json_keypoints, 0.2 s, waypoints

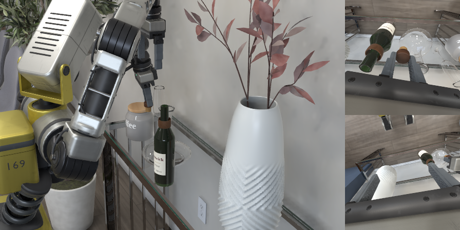R 341 3 1238, 0 0 -100, 0 100 0, 110. L 436 231 1012, 17 -3 -99, 19 98 0, 28. Camera -185 -1203 1627, 41 82 -39, 90 -44 1
{"right": {"points": [341.2, 2.5, 1357.7, 341.3, -62.5, 1237.7, 341.2, 67.5, 1237.7]}, "left": {"points": [415.8, 234.3, 1130.2, 440.4, 254.3, 1011.9, 431.3, 206.8, 1011.9]}}

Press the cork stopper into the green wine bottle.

{"right": {"points": [341.2, 2.2, 1357.8, 341.3, -62.7, 1237.8, 341.2, 67.3, 1237.8]}, "left": {"points": [423.8, 213.9, 1178.2, 446.3, 216.8, 1059.9, 439.9, 197.9, 1059.9]}}
